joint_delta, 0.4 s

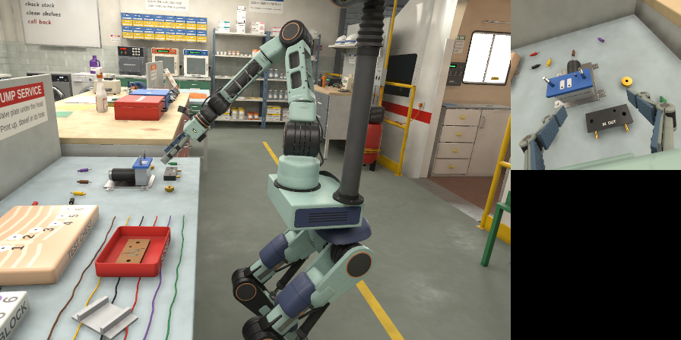R joints 105 31 61 128 -128 -9 -103, 446 -309 86, 70 -5 -71, -6 -100 0, 123. Torso joints 224. Base. Camera 397 1008 455, -21 -93 -31, -98 21 5

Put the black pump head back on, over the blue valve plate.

R516548486506483522463500 B500500500
